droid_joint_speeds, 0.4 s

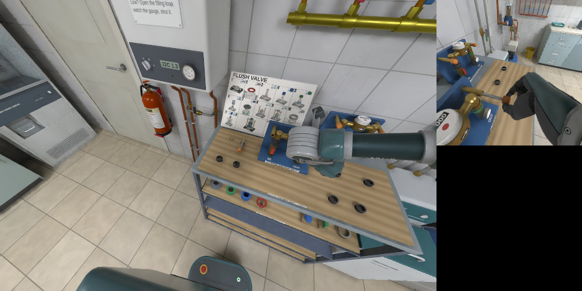R joints 118 45 -132 124 -115 99 10, 494 -264 1029, 53 -12 -84, -21 -98 1, 5, tips 14 33 124, 15 61 125, 7 45 62, -10 43 56, -22 42 51. Torso joints 729. Base. Camera 129 13 1448, 64 14 -75, 21 -98 0

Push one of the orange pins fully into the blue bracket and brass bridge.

[-0.01, -0.01, 0.01, -0.07, -0.01, -0.03, -0.05, 1.00, 0.002, 0.011, -0.009, 0.003, -0.010, -0.010, 0.000, 0.000, 0.000, 0.000, 0.000, 0.000, 0.000, 0.000, 0.000, 0.000, 0.000, 0.000, 0.000]
